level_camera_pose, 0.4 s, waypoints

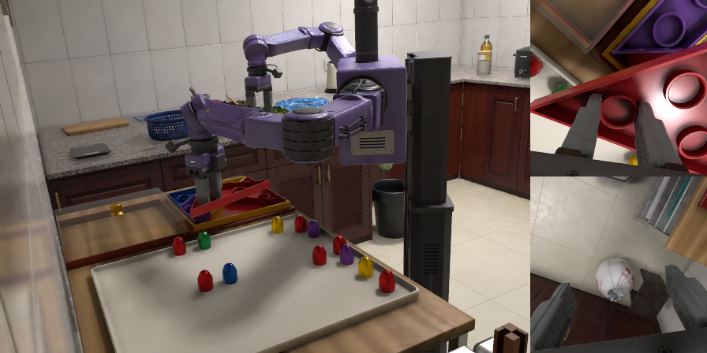R -39 302 1661, 0 100 0, -51 0 -86, 94. L -166 407 1118, 0 100 0, 51 0 86, 37. Base. Camera 502, -2 31 95, 100 8 0
R490576665500600500449500414094 L459602529500600500551500586037 B500500500

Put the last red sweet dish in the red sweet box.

L462607545500600501573499568029
